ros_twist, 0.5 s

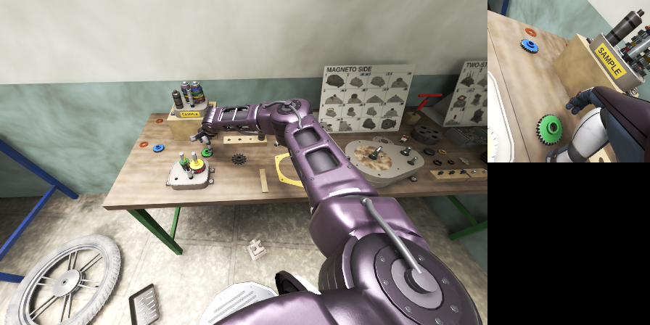R 667 -157 61, -1 0 -100, 100 7 -1, 65, tips 12 0 104, 20 78 105, 5 78 105, -8 34 55, -18 33 49. Base. Head -29 49. Camera 121 -40 562, 58 -31 -75, -48 -88 0

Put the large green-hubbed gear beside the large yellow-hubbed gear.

twist: {linear: {x: 0.007, y: -0.004, z: -0.013}, angular: {x: 0.00, y: 0.00, z: 0.00}}
gripper: {position: 0.065}
thumb: {thumb_x: 0.000, thumb_y: 0.000, thumb_z: 0.000}
index: {index_x: 0.000, index_y: 0.000, index_z: 0.000}
middle: {middle_x: 0.000, middle_y: 0.000, middle_z: 0.000}
ring: {ring_x: 0.000, ring_y: 0.000, ring_z: 0.000}
little: {little_x: 0.000, little_y: 0.000, little_z: 0.000}
cmd_vel: {linear: {x: 0.000, y: 0.000}, angular: {z: 0.000}}
head: {pan: 0.00, tilt: 0.00}
